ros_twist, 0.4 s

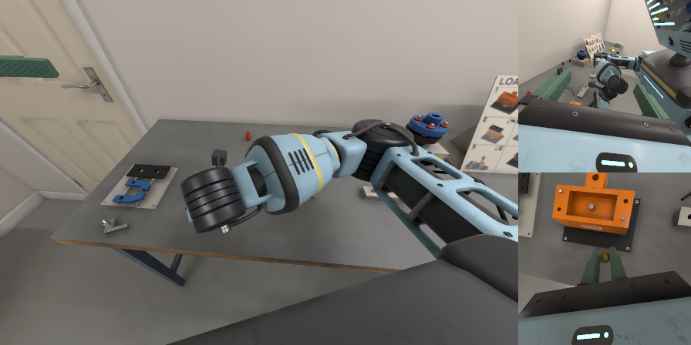R 443 17 73, 52 4 -85, 5 -100 -2, 18. L 439 197 375, -11 -99 -7, -99 11 -1, 110. Base. Head -14 47. Camera 193 -19 446, 66 -16 -73, -24 -97 0

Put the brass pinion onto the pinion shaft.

right_twist: {linear: {x: 0.150, y: 0.017, z: 0.092}, angular: {x: -0.02, y: -0.01, z: -0.72}}
right_gripper: {position: 0.000}
left_twist: {linear: {x: 0.000, y: 0.000, z: 0.000}, angular: {x: 0.00, y: 0.00, z: 0.00}}
left_gripper: {position: 0.110}
cmd_vel: {linear: {x: 0.000, y: 0.000}, angular: {z: 0.000}}
head: {pan: 0.00, tilt: 0.00}
